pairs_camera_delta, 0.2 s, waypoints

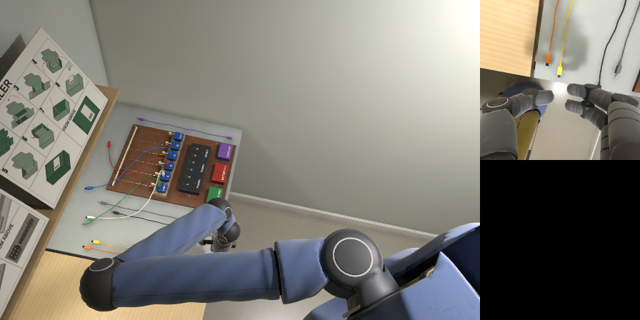R -94 373 1495, -22 52 83, 4 -84 54, 19, tips 0 -22 159, 15 21 161, -15 20 160. Base. Camera 1557, 12 -54 -83

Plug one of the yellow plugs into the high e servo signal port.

position x=-42 y=+35 z=+56 rotation rx=+0.3 ry=+1.0 rz=-8.6 grip=-1 thumb thumb_x=+0 thumb_y=+0 thumb_z=+0 index index_x=+0 index_y=+0 index_z=+0 middle middle_x=+0 middle_y=+0 middle_z=+0 | base forward=+0 left=+0 turn_left=+0.0
